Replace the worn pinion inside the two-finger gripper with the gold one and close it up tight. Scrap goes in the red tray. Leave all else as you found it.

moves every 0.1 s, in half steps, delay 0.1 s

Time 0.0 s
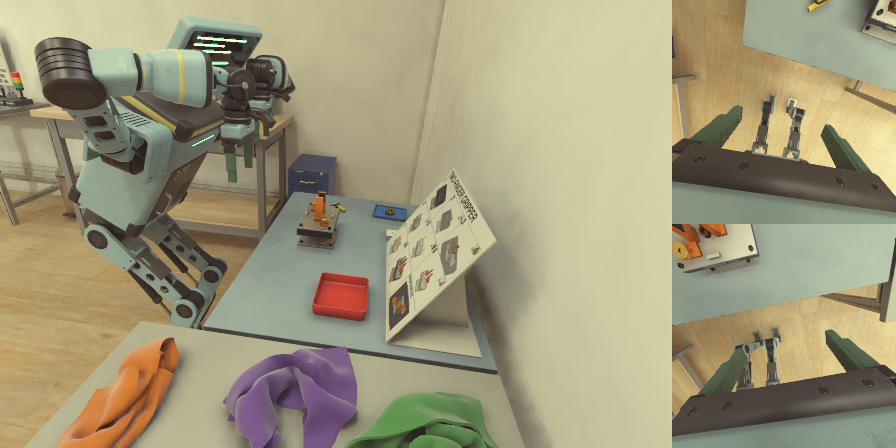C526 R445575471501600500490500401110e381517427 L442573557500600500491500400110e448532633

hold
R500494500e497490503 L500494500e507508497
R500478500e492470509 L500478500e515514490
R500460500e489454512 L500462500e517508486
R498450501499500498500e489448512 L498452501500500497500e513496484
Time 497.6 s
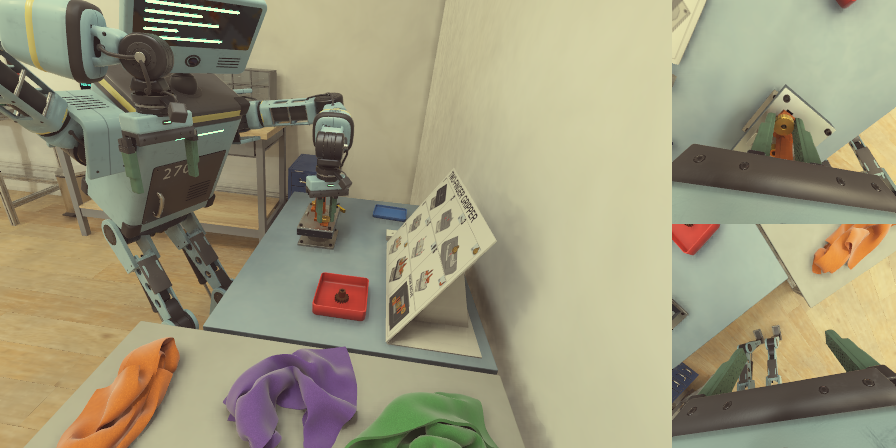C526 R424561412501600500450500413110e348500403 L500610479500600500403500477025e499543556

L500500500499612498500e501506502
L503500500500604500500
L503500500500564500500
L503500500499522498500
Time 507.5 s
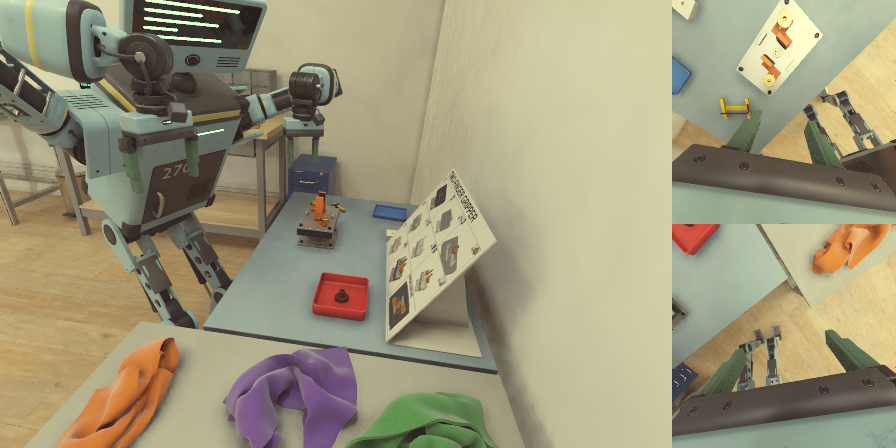C526 R424561412501600500450500413110e348499403 L481577510500600500406500465060e495527587

done
